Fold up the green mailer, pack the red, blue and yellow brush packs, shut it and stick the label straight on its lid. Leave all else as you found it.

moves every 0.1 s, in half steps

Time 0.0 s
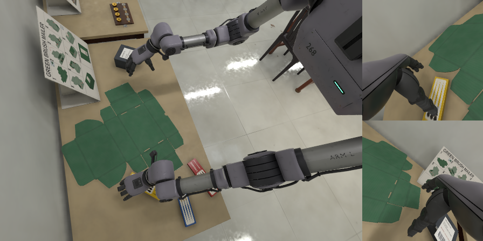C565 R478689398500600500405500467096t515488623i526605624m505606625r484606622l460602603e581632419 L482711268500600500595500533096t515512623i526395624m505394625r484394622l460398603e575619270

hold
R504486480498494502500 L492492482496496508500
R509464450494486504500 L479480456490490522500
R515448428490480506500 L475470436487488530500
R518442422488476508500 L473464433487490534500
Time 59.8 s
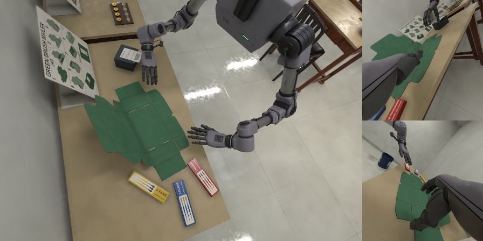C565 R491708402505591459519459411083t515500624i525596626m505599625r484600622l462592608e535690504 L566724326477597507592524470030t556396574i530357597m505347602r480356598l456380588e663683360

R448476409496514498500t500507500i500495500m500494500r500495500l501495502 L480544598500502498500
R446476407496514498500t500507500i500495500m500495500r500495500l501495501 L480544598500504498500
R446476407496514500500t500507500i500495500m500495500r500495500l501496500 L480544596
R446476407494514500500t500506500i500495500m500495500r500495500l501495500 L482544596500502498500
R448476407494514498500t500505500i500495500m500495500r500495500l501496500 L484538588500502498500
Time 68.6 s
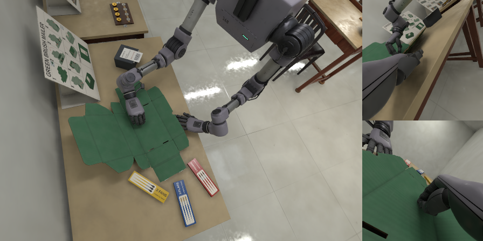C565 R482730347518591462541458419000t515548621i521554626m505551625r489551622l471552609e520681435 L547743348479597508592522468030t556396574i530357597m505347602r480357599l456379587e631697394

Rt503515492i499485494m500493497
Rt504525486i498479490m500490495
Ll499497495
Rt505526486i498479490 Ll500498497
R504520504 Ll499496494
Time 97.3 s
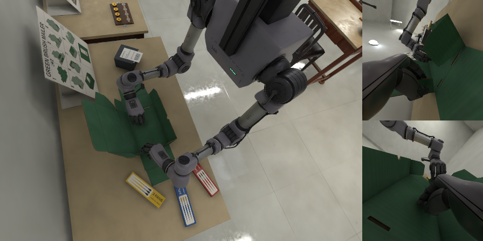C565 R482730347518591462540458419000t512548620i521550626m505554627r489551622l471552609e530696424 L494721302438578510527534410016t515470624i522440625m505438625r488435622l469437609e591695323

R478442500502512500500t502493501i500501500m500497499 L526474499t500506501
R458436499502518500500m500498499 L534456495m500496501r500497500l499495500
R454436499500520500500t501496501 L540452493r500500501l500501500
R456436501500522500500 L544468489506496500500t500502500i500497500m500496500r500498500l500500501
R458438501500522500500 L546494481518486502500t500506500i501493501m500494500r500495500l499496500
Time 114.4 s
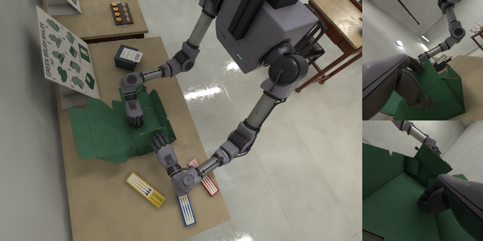C565 R480731344514590459530456415000t511550620i520548624m505554626r489551622l471552609e533688421 L508709313466570563534571438076t515498625i525406625m505409625r485409622l463410608e595684311

Rt507517491i499487494m500489496 L487516534478500488500t500502500i500496500m500498500r500498500
Rt506510495i499492496m500492497 L494512518
Rt504501499i500496499m500494499 Ll500499500
Rt503493502i500501501m500496500 Li500501500m500499500
Rt503493501i500502501m500497500 Li500504500
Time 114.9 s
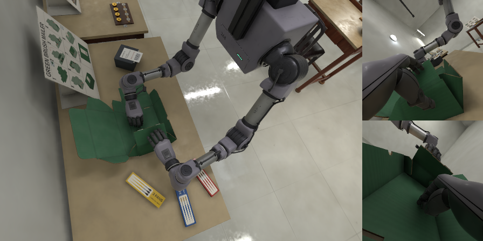C565 R480731344514590459530456415000t512547620i521550625m505554626r489551622l471552609e533688421 L507711316469576557536565433082t515500624i525402625m505406625r485406622l462408608e594686315

Rt503499500i500498499m500496499 L504498502494494496500t500497500m500503500r500503500l500501500
Rt505513495i499490496m500492498 L510492504486484490500i499507500
Rt507525488i499484492m500489496 L518488506478478484500t500492500i500506501
Rt507526486i499483491m500488495 L520486508476474482500t501482500i499511501m500505500
L518484508474474483500t500501500i500503500m500500501
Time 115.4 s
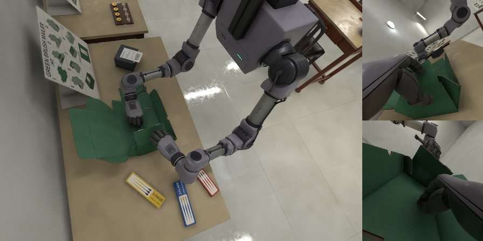C565 R480731344514590459530456415000t512550620i521549625m505554625r489551622l471552609e533688421 L510709316470587539554549432062t515488625i524411626m505411625r485409622l463412609e603689318

Rm500487495 L516486508476474482500m500499500
Rt507524487i499482491m500487494 L514486510478474482500i500498500
L514488512478472484500t500507500i501494501m500496500r500497500l499494498
L514490512484470488500t500508500i501490500m500493500r499493500l498491497
Rt507517491i499486494m500489496 L514494516492464492500t500509500i501488499m500492500r499492500l498491496
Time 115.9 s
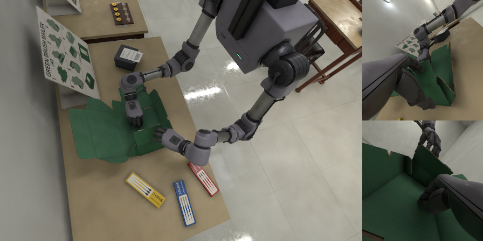C565 R480731344514590459530456415000t512551620i521549625m505554626r489551622l471552609e533688421 L514705317475596515576529442083t515503625i525406626m505404625r485404622l462406607e608693330

Rt506509495i499491496m500491497 L514498518498462496500i501487498
Rt504501499i500496499m500494499 L512502520500460498500i501490498m500497500
Rt503493501i500501500m500497500 L510502518500460500500r500499500
Rt503493501 L508502518500460500500
Rt503499500i500498499m500496499 L506502518500462502500t500504499i501495498m500496500r500495500l499494497
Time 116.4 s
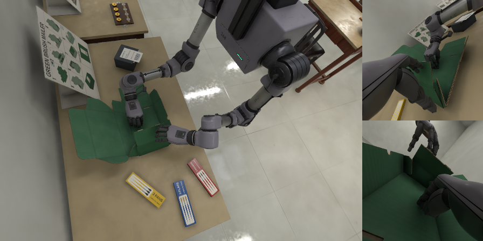C565 R480731343514590458530456415000t512546620i521548625m505554625r489551622l471552609e533688421 L517705320471596506592529473095t515507625i526395624m505400625r484400622l462405607e611697351

Rt505513495i499491496m500492498 L504506520500466506500t500505499i501494498m500494500r499494500
Rt507525488i499485492m500489496 L504512518500470514500l499494497
Rt507526486i499485491m500488495 L506518514500478524500i500500499l499495497
Rt508524487i499485492m500487495 L504522512499482532500t500494501i499511503m500504500r500503500l501505502
L504522510499486534500t500490501i498515503m500508500r501507500l502508504
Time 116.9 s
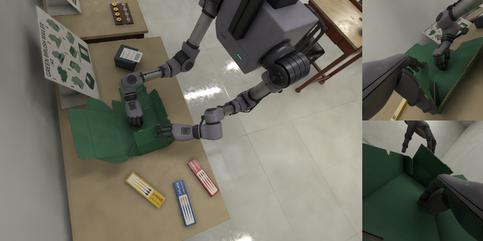C565 R480731343514590459530456415000t511550620i520548624m505554626r489551622l471552609e533688421 L517707323453588498588547495096t515508624i526395624m505397625r484396622l462406607e618695372

Rt508524488i499484492m500486494 L502520508501492528500t500488501i498516503m500510500r501510500l501505502
R504522504t508523487 L500514502500500518500t500494500i499509501m500510500r501510500l501503501
Rt508523487 L494514500498508512500t500492501i499506501m500505500r501509500
Rt507521488i499486493m500487495 L488514500498514510500i500505500m500505500r500504500
Rt505513492i499490495m500490496 L486516498500514510500m500504500r500503500
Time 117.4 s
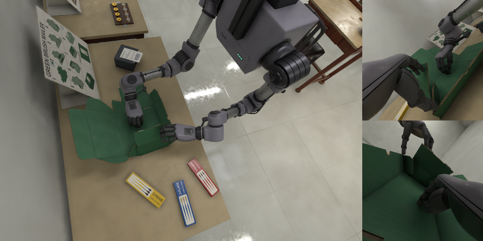C565 R480731344514590459530456415000t511551620i520548624m505555626r489551622l471552609e533688421 L517707323443582499582557492081t518505624i525409626m505409625r485409622l463411609e627694370

Rt504505497i500495498m500492498 L484520498500516512500i500503500
Rt503497500i500499500m500495499 L482522498498516514500
Rt502493502i500502501m500497500 L482524498498516516500
Rt502494501i500503501 L480526498498516516500
L478526498498516518500t494490501i500502500m500502500
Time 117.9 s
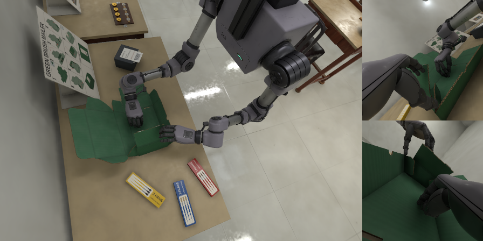C565 R480731343513590458530456415000t511546620i521549625m505553626r489551622l471552609e532688421 L516706322440580505578560485075t521502624i524412626m505411625r485411622l463411609e630695358

Rt503507498i500495499m500495499 L478528502498516518500t495478501i499510500m500505500
Rt505519492i499488495m500491497 L478530502498518518500t496467498i499515499m500508499
Rt507526486i499484491m500489495 L480526504500514516500t498480498i499509500m500505499
Ri499485492m500488495 Lt499500500i500501500m500499500
Rt507524487 Lt498502500i499509499m500510500r502518500l504517500
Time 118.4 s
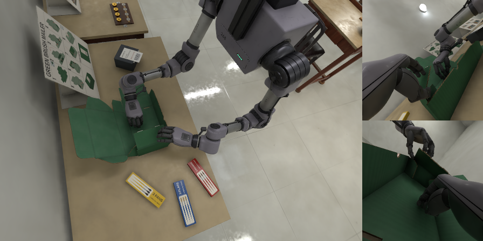C565 R480731343514590459530456415000t511550619i520546624m505555626r489551622l471552609e533688421 L513709322434574511571567478040t518474623i523421625m505417625r485411622l463412609e632694349

Rm500486494 Lt497505501i499507499m500509500r502519500l504518500
Rt508523487 L496510502t497506501i500505500
Rt508523488i499485492m500485493 Lt497507501i500502500m500501500
Rt506517491i499489494m500488495 Lt497508501i500501500
Rt505510495i499493497m500491496 Lt497509501
Rt504501499i500498500m500493498 Li500499500m500499500
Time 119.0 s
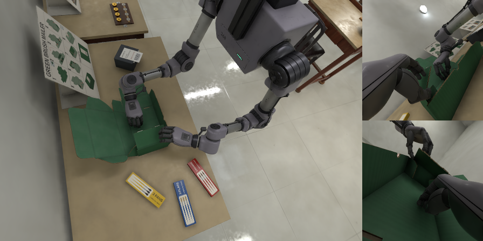C565 R480731343514590459530456415000t511550620i520547624m505555627r489551622l471552609e532688421 L513709322433574511570567478036t518476623i523425625m505426625r487429622l467429609e632694348

Rt503493502i500502501m500496499 L498506502498502494500t497510501m500498500r500499500l500499501
Rt502494502i500503501 L496498502496500480500t497512501i500495500m500495500r499494500l499496501
Rt502495501 L496490500495496470500t497514501i501492500m500492500r499488500l498489501
Rt503506497i500495498m500493498 L496486500495494464500t498513501i501491500m500491500r499488500l498490500
Rt505518491i499488494m500489495 L498484500495494464500t499503501i500499500m500499500r500497500l499496499
